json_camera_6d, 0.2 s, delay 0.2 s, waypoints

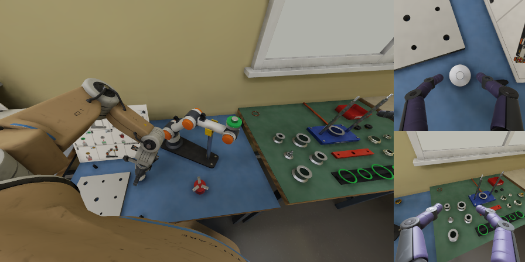R 520 -35 326, 21 -26 94, 97 18 -17, 66, tips 0 -42 146, 0 41 147. L -287 219 663, -42 57 71, 15 -72 67, 65, tips 0 42 146, 0 -40 147. Base. Head 24 47. Camera 663, 0 -68 -73
{"right": {"position": [0.520, -0.035, 0.326], "rotation": [0.125, -0.948, -0.291, 0.970, 0.179, -0.167], "gripper": 0.066, "thumb": [0.000, -0.042, 0.146], "index": [0.000, 0.041, 0.147]}, "left": {"position": [-0.287, 0.219, 0.663], "rotation": [-0.894, -0.390, -0.219, 0.151, -0.724, 0.673], "gripper": 0.065, "thumb": [0.000, 0.042, 0.146], "index": [0.000, -0.040, 0.147]}, "base": [0.000, 0.000, 0.000], "head": [0.420, 0.819]}

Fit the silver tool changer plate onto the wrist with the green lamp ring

{"right": {"position": [0.520, -0.035, 0.326], "rotation": [0.134, -0.948, -0.288, 0.970, 0.185, -0.160], "gripper": 0.066, "thumb": [0.000, -0.042, 0.146], "index": [0.000, 0.041, 0.147]}, "left": {"position": [-0.289, 0.231, 0.674], "rotation": [-0.893, -0.397, -0.213, 0.159, -0.721, 0.675], "gripper": 0.059, "thumb": [0.000, 0.044, 0.146], "index": [0.000, -0.038, 0.147]}, "base": [0.000, 0.000, 0.000], "head": [0.429, 0.819]}
